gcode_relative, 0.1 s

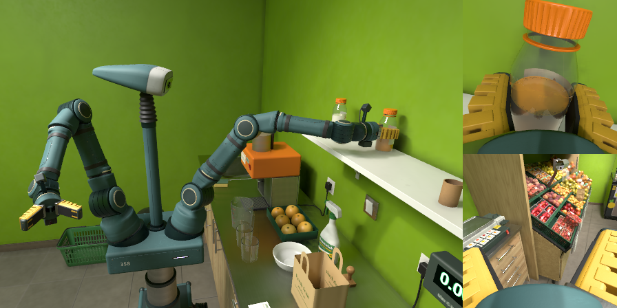R 427 -237 1363, 90 42 -7, 43 -90 8, 87. L 269 865 1525, -11 99 -5, 99 11 0, 56. Camera 1217 90 1808, -92 19 -33, 19 98 1

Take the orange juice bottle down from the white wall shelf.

T1 G91 G1 X0.9 Y-0.2 Z0.0 A-1.1 B-0.3 C0.0 S87.0
T2 G91 G1 X0.0 Y0.1 Z2.0 A0.0 B0.0 C0.0 S45.8
